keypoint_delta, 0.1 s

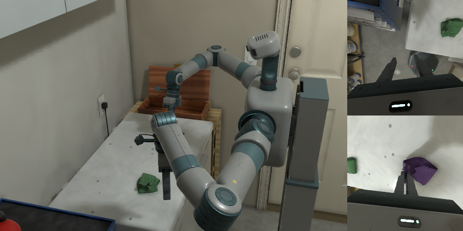R -39 921 1668, -11 96 -24, 38 26 89, 7. L -40 811 1034, 0 100 1, -4 -1 100, 63. Base. Camera 1854, -1 45 89, 100 2 0

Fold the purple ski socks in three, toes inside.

R537522567461474465471489464 L500500501500500499500500499 B500500500
